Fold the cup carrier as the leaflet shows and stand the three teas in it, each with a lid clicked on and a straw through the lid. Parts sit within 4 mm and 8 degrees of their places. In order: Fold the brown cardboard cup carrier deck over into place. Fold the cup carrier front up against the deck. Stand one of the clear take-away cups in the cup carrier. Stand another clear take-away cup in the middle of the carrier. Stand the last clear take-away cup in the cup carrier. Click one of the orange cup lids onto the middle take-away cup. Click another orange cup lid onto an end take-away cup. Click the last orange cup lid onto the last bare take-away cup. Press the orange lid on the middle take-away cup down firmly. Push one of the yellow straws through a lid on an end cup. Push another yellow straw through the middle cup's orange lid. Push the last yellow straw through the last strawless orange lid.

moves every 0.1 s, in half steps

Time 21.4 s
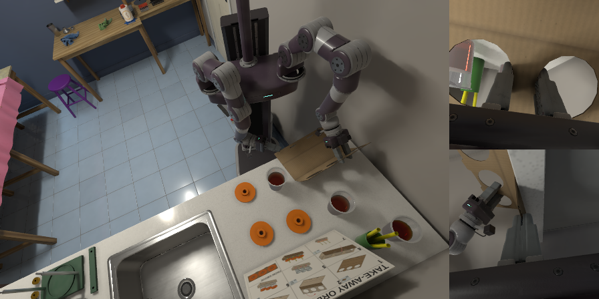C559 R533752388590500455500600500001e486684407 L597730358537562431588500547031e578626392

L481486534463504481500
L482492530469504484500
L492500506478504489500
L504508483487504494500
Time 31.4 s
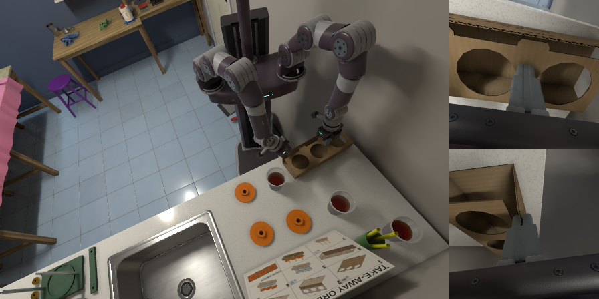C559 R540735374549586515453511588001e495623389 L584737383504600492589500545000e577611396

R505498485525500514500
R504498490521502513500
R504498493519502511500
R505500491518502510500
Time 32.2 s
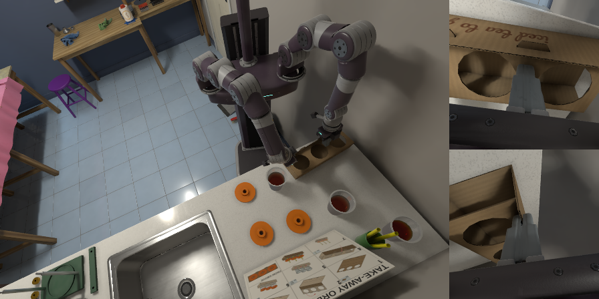C559 R542735369536585539453480586001e496634384 L583737383504600492589500545000e577611396

hold
R499500502498502499500 L498500506
R496500505494502498500 L498500506
R496500507493502496500 L496500507
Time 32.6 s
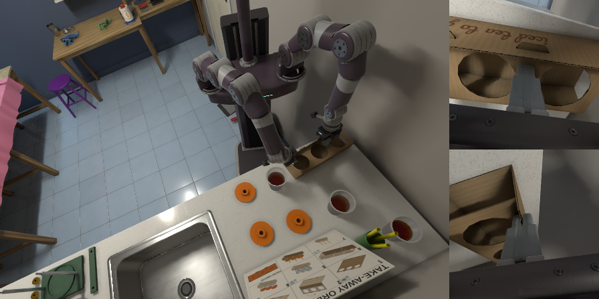C559 R542735369537585537453483586001e496633384 L583737383504600492589500545000e577611396

R495498509493502496500 L496498507
R495496509493502496500 L496498507
R495496509493502496500 L496498505
L496498505
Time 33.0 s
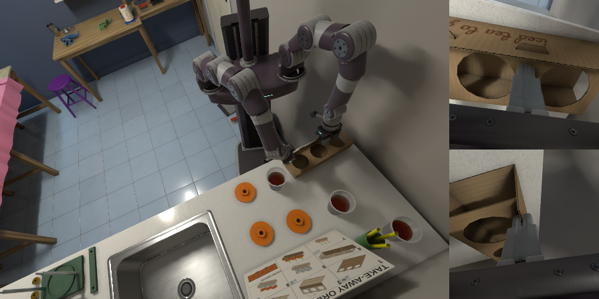C559 R542735370540586532453489588001e496629386 L583737384504600492589500545000e577611396

hold
R499498502
hold
hold
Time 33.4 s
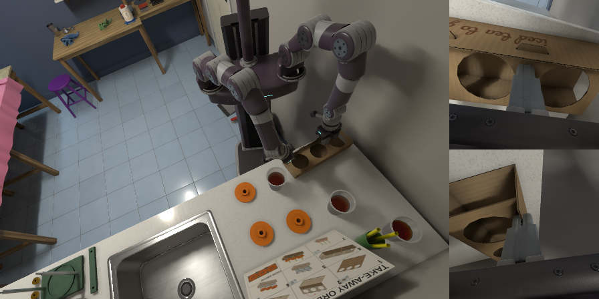C559 R542735371540586532454489588001e496629386 L583737384504600492589500545000e577611396

R499500502 L499502502
R499500502498500499500 L499504502
R497500503495500496500
R496500505490500494500
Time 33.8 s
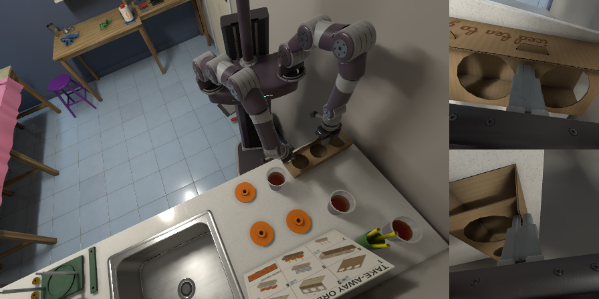C559 R542735371541586530454492588001e496629386 L583738385504600492589500545000e577611396

R496498507487500491500
R496498507485500493500
R496500505490500494500
R496500505491498495500
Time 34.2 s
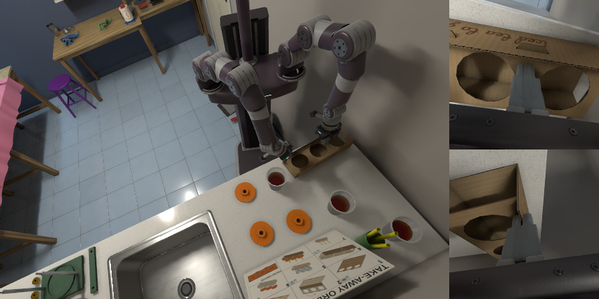C559 R541735372545586522454501589001e495626387 L583737385504600492589500545000e577611396

hold
hold
hold
hold
Re500498500 Le496508507
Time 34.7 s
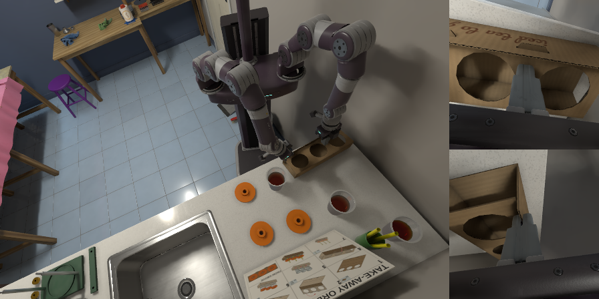C559 R541735372545586521454502589001e495625387 L583737385504600493589500545000e577611396

Re501500498 Le490508518
Re501500498 Le487510524
Re501500498 Le488512526
hold
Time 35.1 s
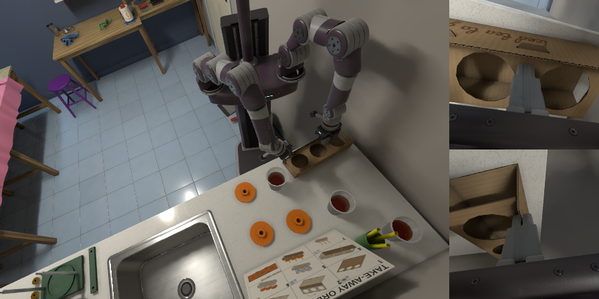C559 R541735372546586521454502589001e495625387 L583737385504600493589500545000e574612401

hold
hold
R501500498506498502500e501500498 L494488492e465510559
R501500496515498507500 L486474483498502499500
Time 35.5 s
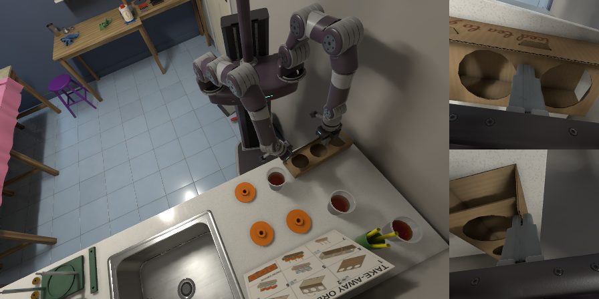C559 R542735371543586526453497588001e496626386 L582735383504600492590500545000e569612408

R500500497515498507500 L467474468500506500500
R498500499510500506500 L454486449502510501500
L449496440502510501500
R498500499502500501500 L449498440502510501500
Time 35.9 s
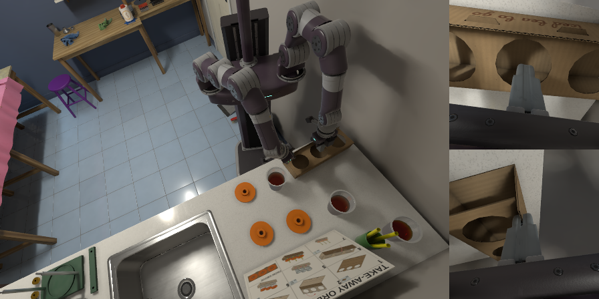C559 R542735371541586531453491588001e496628386 L572734371503600494592499538000e562613404

L449498443500510500500
L452500448499510502500
L466508466499506502500
L482516484
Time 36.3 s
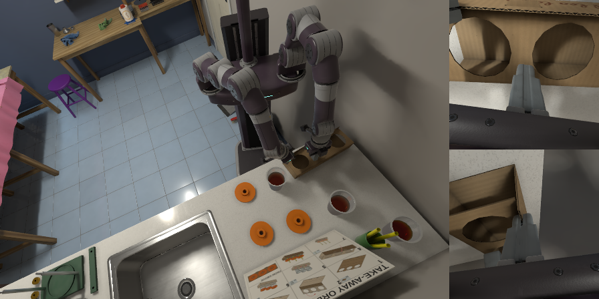C559 R542735371541586531453491588001e496628386 L566735363503600494594500534000e558616400

L492520493
L497520497
L497512503500502500500
hold
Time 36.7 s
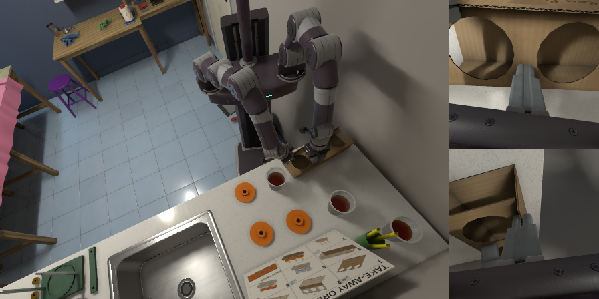C559 R542735371541586530453491588001e496628386 L566737362503600493594500534000e558618398

hold
R499500504494500498500
R498500506491500495500
R496500507490500494500
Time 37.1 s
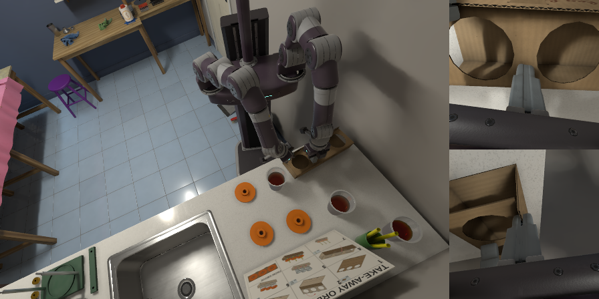C559 R541735371543586527453496588001e496627386 L566737362503600494594500533000e558618397

R496500507487500494500
R498500506487500494500
R497500503491500495500
hold
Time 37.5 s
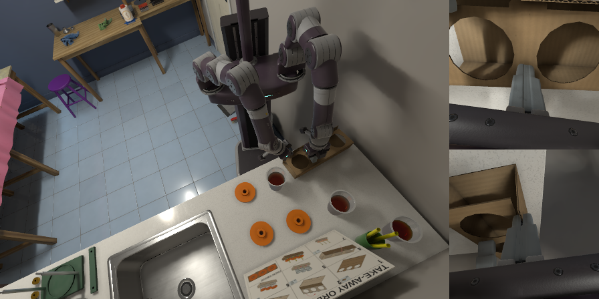C559 R541735372546586521453504588001e495624387 L565737363503600493594500533000e558618397

R500500500
hold
hold
R499500502494500498500
R497500503491500495500 L498506506
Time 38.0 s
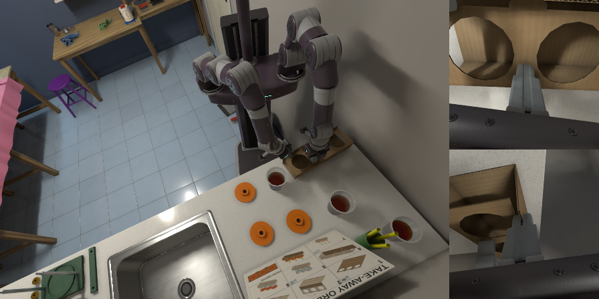C559 R541735373546586520453505588001e495624387 L565737363503600494594500533000e558618397

R499500504490500494500 L496506507
R499500504491500495500 L495506509
R497500503491500495500 L495506509
R499500502493500496500
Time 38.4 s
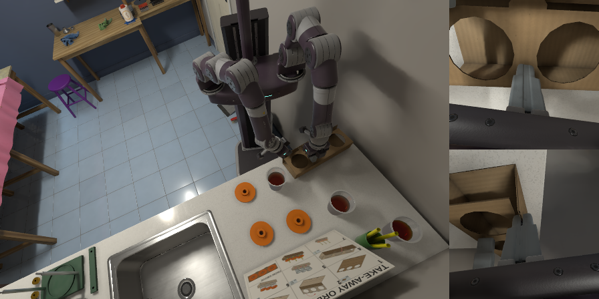C559 R540735374549586515454512588001e495623388 L565737363503600493594500533000e558618398

L496506507
R498500499
hold
hold
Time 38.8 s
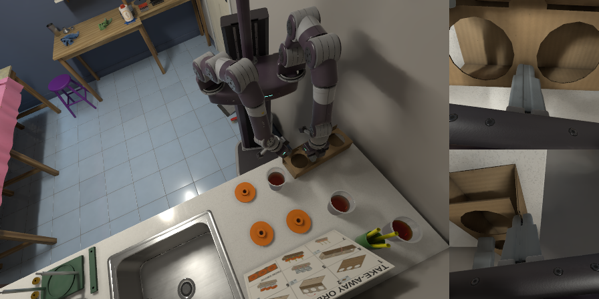C559 R540735374550586514454513588001e495622388 L565737364503600493594500533000e558618398

R504500495506500502500
R504500493512500505500
R505500491515500507500
R505500491516500509500
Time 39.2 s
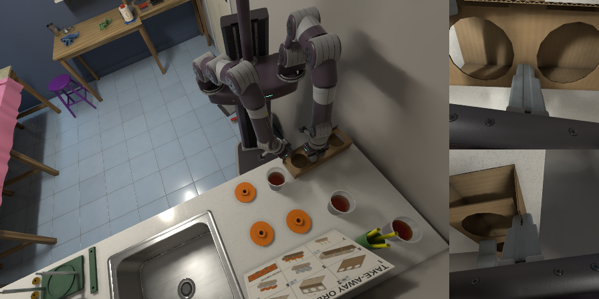C559 R540735373546586521453503588001e495624387 L565737364503600493594500533000e558618398

R505500494515500507500
R503500497510500506500
R501500498506500502500
hold
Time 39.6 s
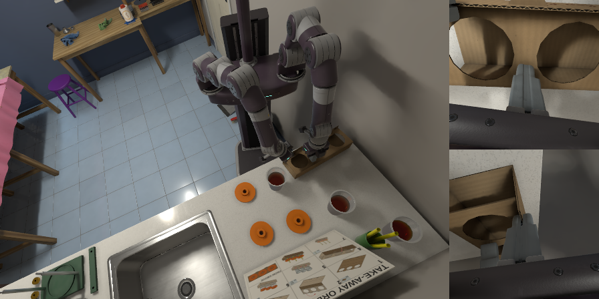C559 R541735372542586527453496588001e496626386 L565737364503600493594500533000e558618398

R501500498502502501500
hold
hold
R500500500500500500513 L498502506
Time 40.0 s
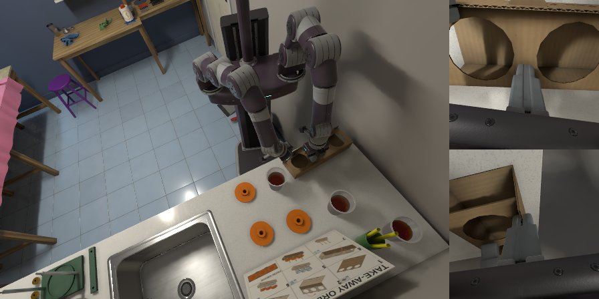C559 R541735372542586527453496588006e496627386 L565737364503600493594500533000e558618398

L498500506
L497496503
L497492503
hold
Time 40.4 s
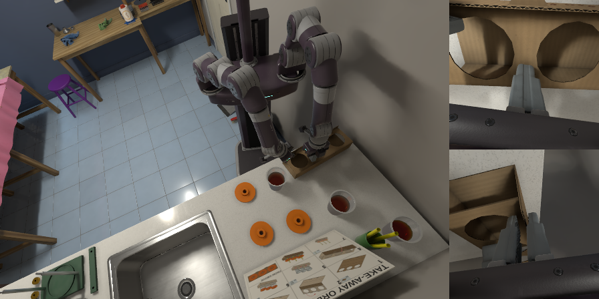C559 R541735372542586527453495588014e496627386 L565737364502600494594500533000e558617398

L497494503
L499496502
hold
L499498502
hold
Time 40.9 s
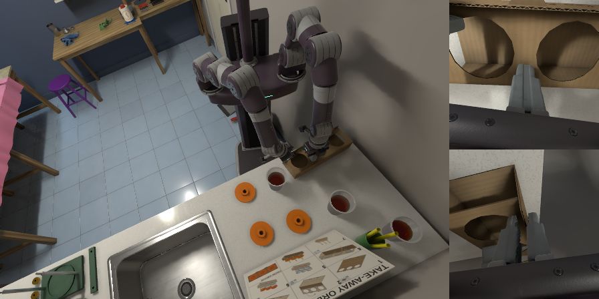C559 R541735372542586527453495588014e496627386 L565736364502600494594500533000e558617399

hold
hold
R497498503
hold
R497498503
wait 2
R497500503500500500503
hold
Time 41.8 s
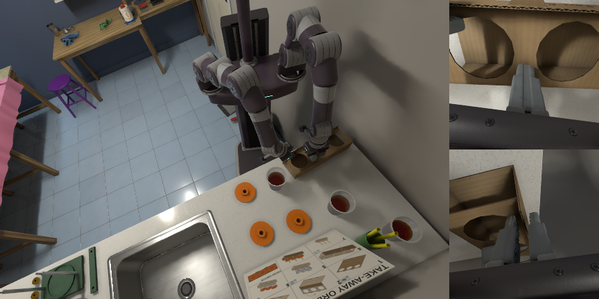C559 R541735372542586527453495588017e496627386 L565736364502600494594500533000e558617399

R492486501 L499486502
R480462493 L497464503
R467440490498504499500 L497446503
R454430495500510497500 L497440503
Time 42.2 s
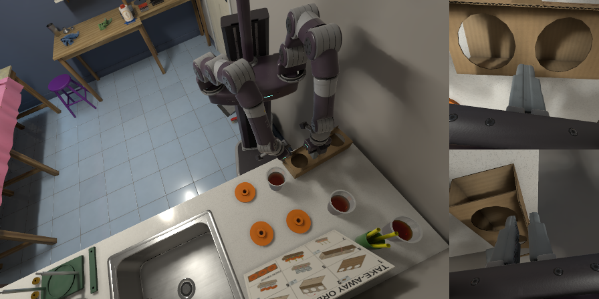C559 R536727370543586526455496589017e492621387 L565729364502600493594500533000e557612402

R441424504500516497500 L497434503
R425422517501522496500 L497426500
R413424527500526494500 L497424500
R406426532500528494500 L499428502
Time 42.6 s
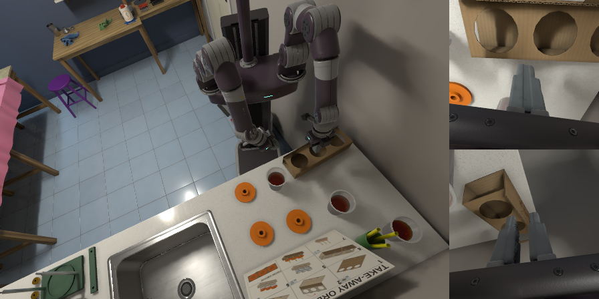C559 R520711373550585517471498596017e479604393 L565714364503600493594500533000e556602409

R405430537500528494540 L497448503
R405434539501528496540 L499474502
R402438542501528496540
R402442542500526494540
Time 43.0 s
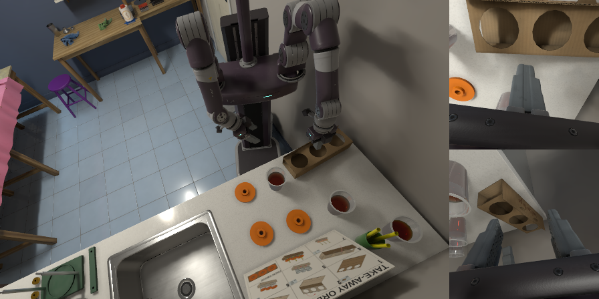C559 R500698380556582505491500600076e463589405 L565709364502600493594500533000e555599413

R403448545500526494533
R398452547501526496500
R408470545500524497500
R425496535500522497500
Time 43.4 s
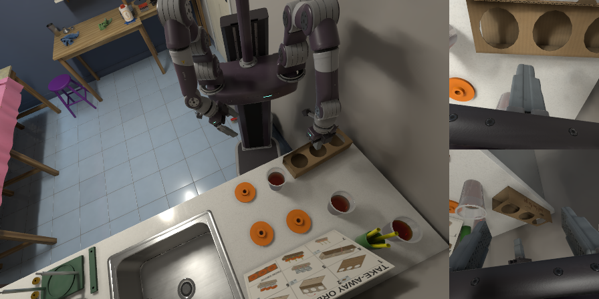C559 R479690389560580493510501600094e450581420 L565709364502600494594500533000e555599412

R452510525501514498500
R480508511502506501500
Re503514524
hold
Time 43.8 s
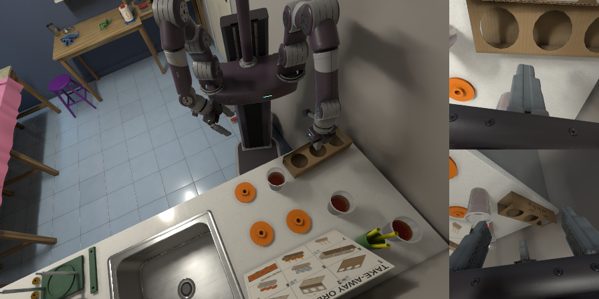C559 R475691390559580491515500599094e447581422 L565709364503600494594500534000e555599412

hold
hold
Re504514522
Re504514522
Re504514522 L500500503
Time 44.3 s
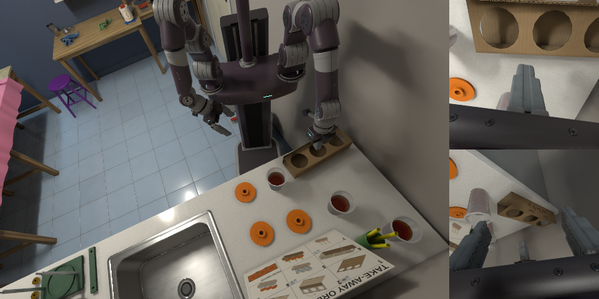C559 R475691391559580491514500599094e447581422 L565709364503600494594500533000e555599412

Re504514522
Re504514522
Re504514522 L500498503
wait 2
L500484503
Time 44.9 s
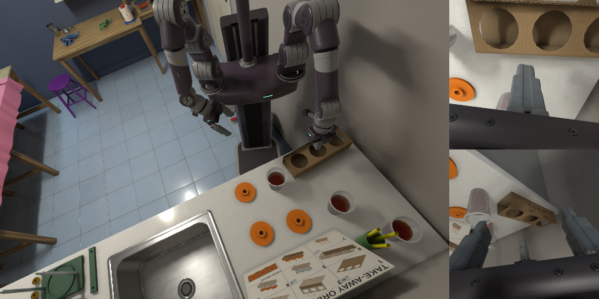C559 R475691391559580491514500599094e447581421 L565709364503600494594500533000e555599412

L500468503
L500462503
L500466503
L500478503
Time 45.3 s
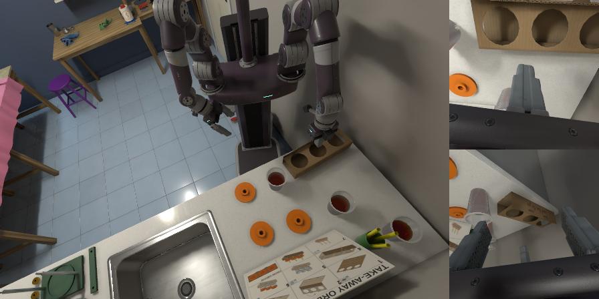C559 R475691391559580491514500599094e447581421 L565702364503600493594500533000e555595416

hold
hold
hold
hold
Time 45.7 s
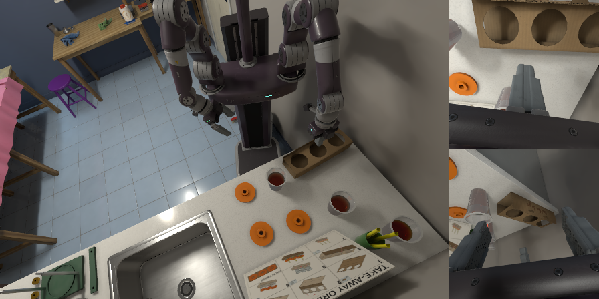C559 R475691390559580491514500599094e447581421 L565701364503600494594500533000e555595416

L499496502
R499490502e499494502 L499488502e500492500
R499474502e499478502 L500474503e500476500
R500458503e500462503 L500460503e502462501
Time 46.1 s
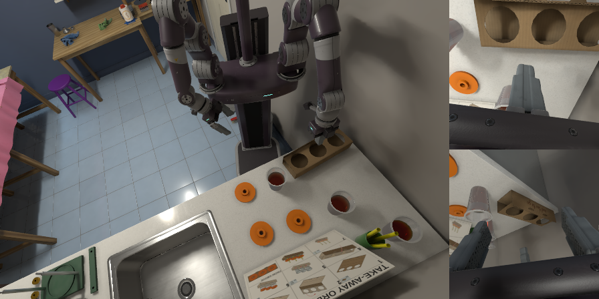C559 R475688390559580491514500599094e447579422 L565698364503600494594500533000e554593417

R500448503e501454508 L502448501e499454504
R500450503e501456508 L500448503e499456504
R500454503e500458503 L500454503e500458503
R500458503e498460499 L499458502e501458498
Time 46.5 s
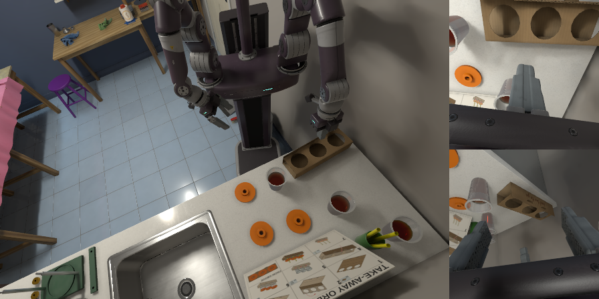C559 R475678391559580491514500599094e447570424 L565688364503600493594500533000e554584417

R499458502e498460499 L500458500e501458498
R499458502e498460499 L500458503e500458500
R500458503e500460497 L500460503e500460500
R500468503e496464489 L500468503e501464496
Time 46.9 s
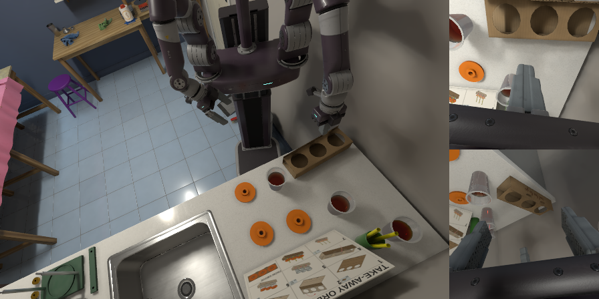C559 R475669390559580491514500599094e447561423 L565679364503600493594500534000e554575417

R500482503e495478485 L500480503e501476493
hold
hold
hold
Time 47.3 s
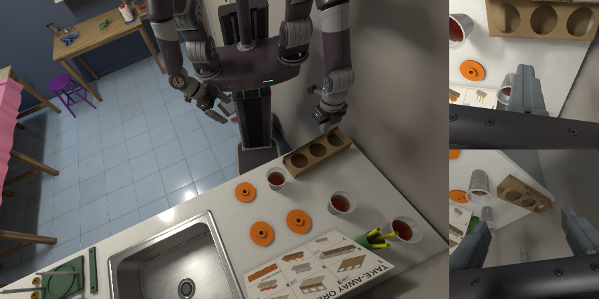C559 R475668390559580491514500599094e447558421 L565678364503600494594500533000e555572416

hold
hold
B507498492
B519494476
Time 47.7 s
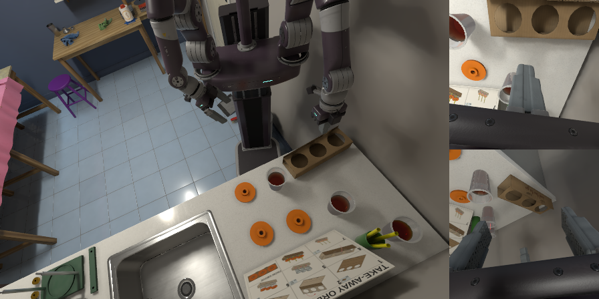C559 R474668390559580490516501599094e446558421 L563678363502600493595500532000e554572415

B532490460
R493502486501500498500 B537489453
B534490457
L495500496 B522493472
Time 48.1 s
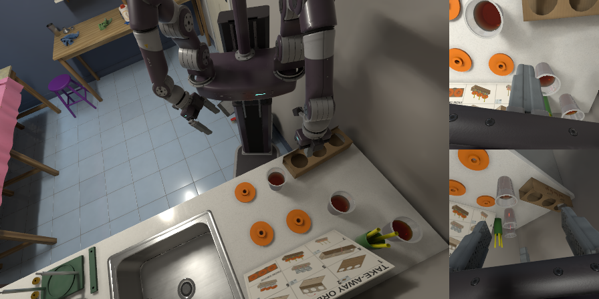C559 R460669377558580484528499596094e437558414 L545679339502600494598499520000e544572395

hold
hold
hold
hold
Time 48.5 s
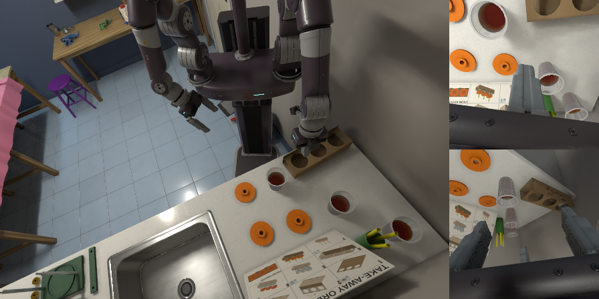C559 R460667381557580482529501596094e436558414 L545677342502600492598500519000e542571394

hold
hold
hold
hold
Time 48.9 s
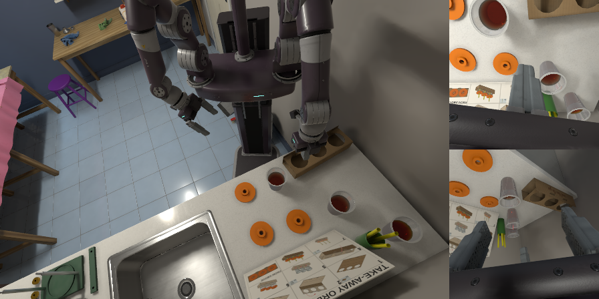C559 R459668377558580483529500596094e436558413 L544678338502600494598500519000e542572393

hold
hold
R502500504500490503500 L528510490492494501540
R499502502502480507500 L556526469482488500540
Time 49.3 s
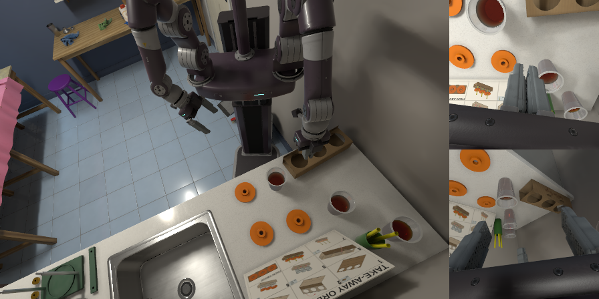C559 R459668379557581486524500597094e436558413 L548679338502599489597501522022e542572392

R500502500501476508500e507502498 L582538457473484498540
R499502502501476508500 L597542452467482495540
R500500506502476507500 L607544453465482491540
R499500507502476507500 L609542454465484488518
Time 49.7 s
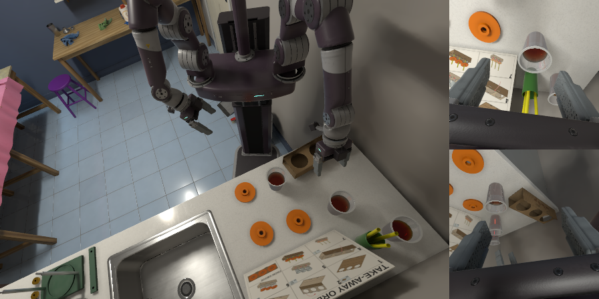C559 R459668379554584496507500600094e437559412 L568689328508595469594503533094e551578388

R499500507500484506500 L607542453465486485500
L609542451468486482500e550548461
L609542454469488481500e554554459
L610544452467490480500
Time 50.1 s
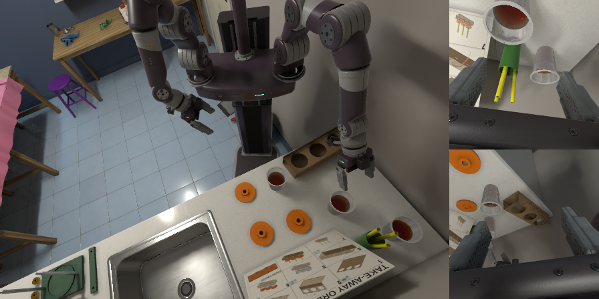C559 R459669380553585499502500600094e438558411 L590698318522584450591500541094e561589381

L607546453467492480500
L603544452469492478500
L598546448466496481500
L590546445465502485500
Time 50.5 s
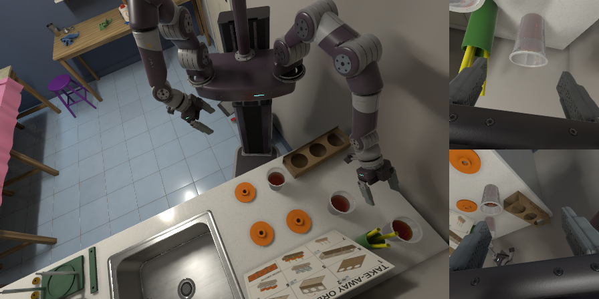C559 R459669380552585498502500600094e438558411 L611708306534567434590498544094e572607375

L568540453468506491500
L547534464475508492500
L524518481485506495500
hold
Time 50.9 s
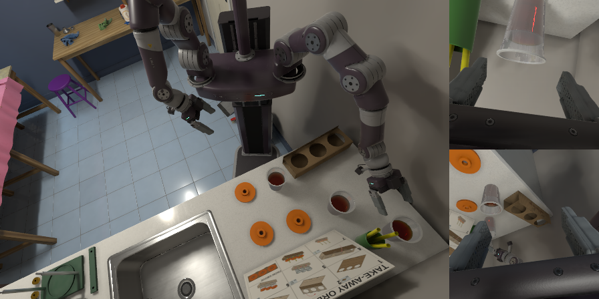C559 R459669379552585499502500600094e438558411 L621715300533556424592500540094e580623373

hold
hold
hold
hold
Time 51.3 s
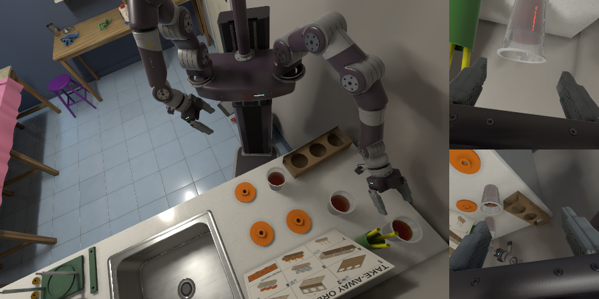C559 R459669380552585499502500600094e438558411 L620714300533556424591500540094e580623373

R500498500 L498498499
R500498500 L498498499
hold
L499496502
hold
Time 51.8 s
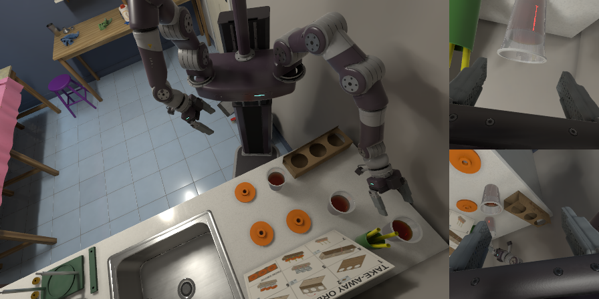C559 R459669379552585499502500600094e438558411 L620715299533556424591500540094e580623373

hold
L502520489490498494500
L508544475479498490500
L509560468475500489500
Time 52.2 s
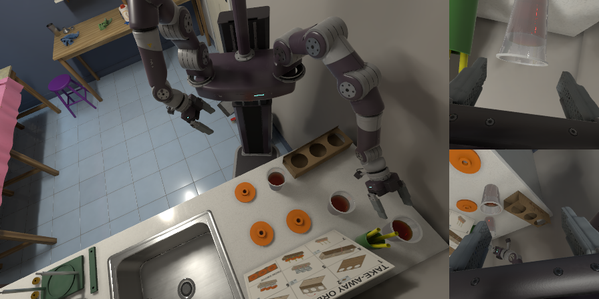C559 R459669379552585499502500600094e438558411 L621719297536550421591500541094e580631372

L512556465475500489500
L512546468478500492500
L513532469482500493500
L512518468488498495500
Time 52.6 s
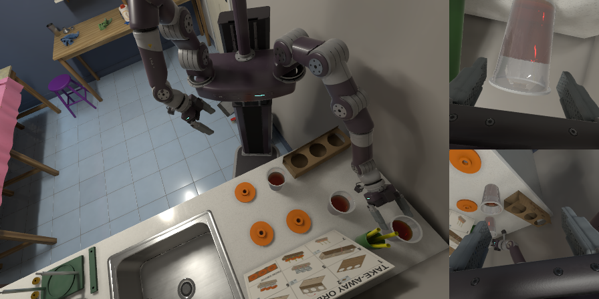C559 R459669379552585499502500600094e438558411 L624729289538535414591500541094e580652371

L512512468493498496500
L513508464494500498500
L513510466497500497500
L509504481
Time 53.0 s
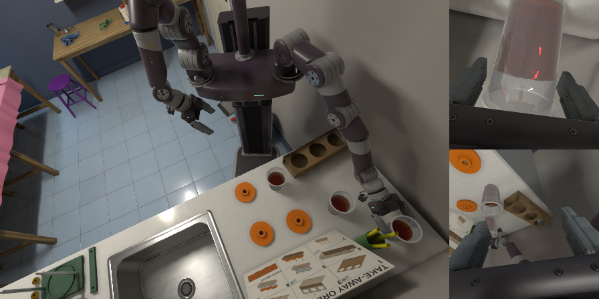C559 R459669379552585499502500600094e438558411 L628732281539531413591500541094e579664371

L501498496498500499500
hold
hold
hold
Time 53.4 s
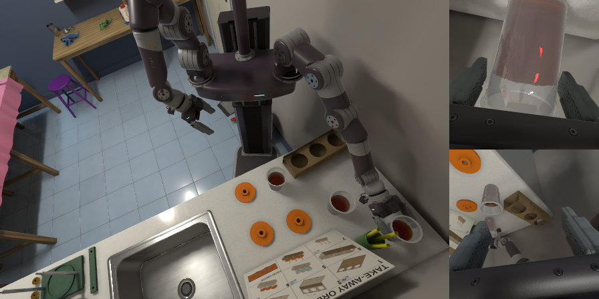C559 R459669379552585499502500600094e438558411 L628732280539531413591500541094e578665371

hold
hold
L497496503
hold
hold
